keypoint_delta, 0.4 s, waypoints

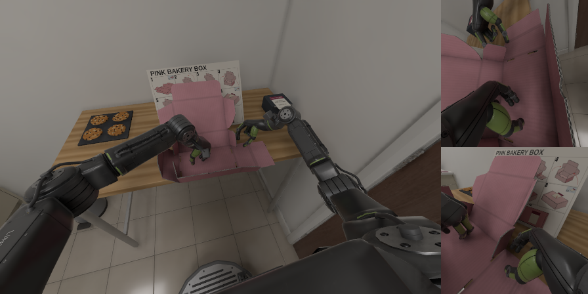R 94 522 513, -47 84 -28, -55 -2 84, 35, tips 15 22 124, 24 72 125, 6 72 125, -10 41 66, -22 39 60. L -94 537 418, -29 95 -7, -66 -25 -70, 34, tips 15 -22 124, 24 -71 126, 6 -71 125, -10 -40 66, -21 -39 59. Base. Head -17 48. Camera 1422, 0 74 67, 100 0 0

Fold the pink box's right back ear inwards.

R494528535461461474465469487t500500500i500499500m500500500l500500500 L501510500490494490506502507t500500500i503476500m500500500r500499499l500500500 B500500500
